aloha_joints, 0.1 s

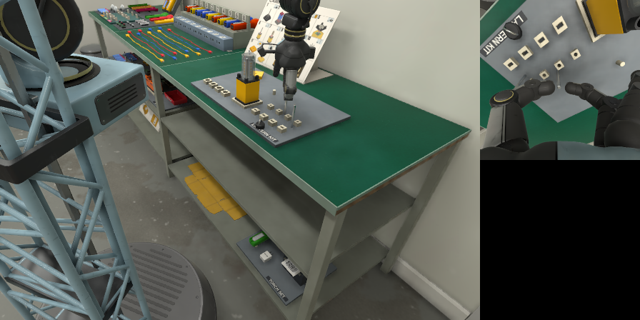R joints 37 38 1 113 6 27 -60, 562 -351 885, 6 2 -100, 95 32 7, 17, tips 0 -21 158, 30 124 157, 0 19 160, -30 124 157. Torso joints 536. Camera -335 -523 1288, 75 27 -60, 36 -93 2
[0.649, 0.662, 0.017, 1.973, 0.098, 0.472, -1.044, 0.11, 0.000, -0.021, 0.158, 0.030, 0.124, 0.157, 0.000, 0.019, 0.160, -0.030, 0.124, 0.157, 0.536]

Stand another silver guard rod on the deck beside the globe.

[0.650, 0.673, 0.019, 1.974, 0.098, 0.458, -1.046, 0.11, 0.000, -0.021, 0.158, 0.030, 0.124, 0.157, 0.000, 0.019, 0.160, -0.030, 0.124, 0.157, 0.536]
